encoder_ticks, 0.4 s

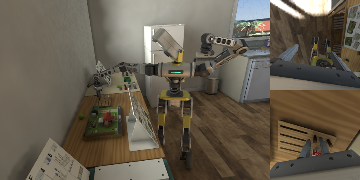R joints 90 114 -113 50 -75 73 -26, 37 -763 844, 0 0 -100, -65 -76 0, 29. L joints 155 46 -110 110 141 -103 62, 290 181 1208, 0 0 -100, 0 -100 0, 110. Torso joints 387. Base. Camera 1429 -10 1540, -89 -23 -39, -23 97 -5
3075,3346,764,2612,1196,2878,1751,29,3812,2566,799,3302,3651,881,2759,110,387,0,0,2048

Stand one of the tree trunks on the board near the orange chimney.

3097,3339,721,2600,1209,2858,1745,29,3812,2566,799,3302,3651,881,2759,110,387,0,0,2048
